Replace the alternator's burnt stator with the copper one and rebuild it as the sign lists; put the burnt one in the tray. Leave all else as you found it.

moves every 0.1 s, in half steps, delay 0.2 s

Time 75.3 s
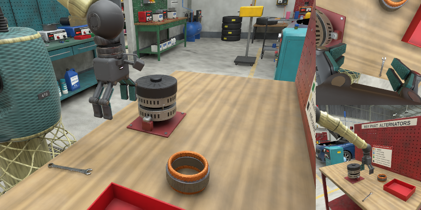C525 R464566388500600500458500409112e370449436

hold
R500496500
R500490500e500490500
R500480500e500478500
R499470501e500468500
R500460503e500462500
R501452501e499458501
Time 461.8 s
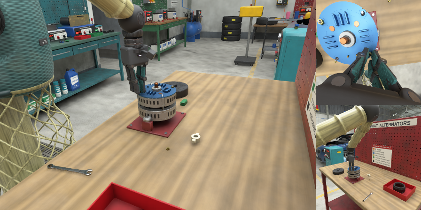C525 R474568435500600500419500441010e406445361

hold
hold
R500500500500500500500
hold
hold
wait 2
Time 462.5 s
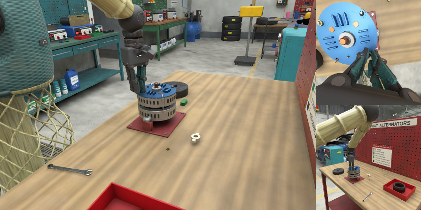C525 R474568435500600500419500441010e405445361

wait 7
R500500500500500500510
R500500500500500500508
hold
hold
R500498503
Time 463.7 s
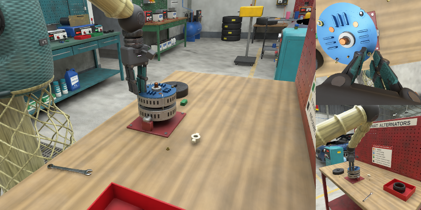C525 R474568435500600501419500441018e405445361

R500486500
R501468501
R503458506500496500500
R503456514497490500506e493486504
R506468537499474501500
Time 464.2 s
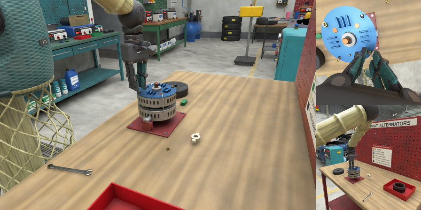C525 R474563436500600501420500440018e403442361

R512482559500458500500
R518498579500444500500e550506540
R520512592500432500500e563518550
R522522596500428500500e569524555
R520528597500428500500e569528558
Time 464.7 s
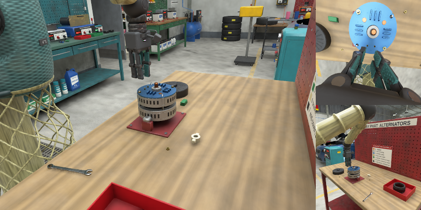C525 R478559452500600500452500412024e413443370

R519538590500432500500e568532560
R517554583500438500500e566542558
R515568573501446499500e562548554
R515576565503452500500e557552550
R512578556503456500500e553554549
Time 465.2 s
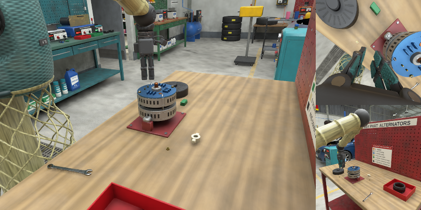C525 R483571475500600499510499401024e431453386

R511574549501464499500e545550543
R506560534500476497500e532538533
R503542517501486499500e519528518
R502520507501494499500e509516506
hold
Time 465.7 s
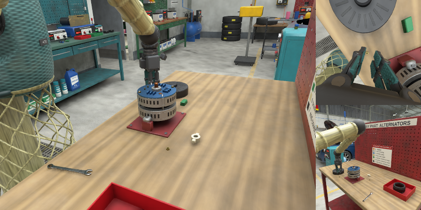C525 R485588486500600499538499407024e441463396

R500500500500500500500
hold
hold
hold
hold
hold
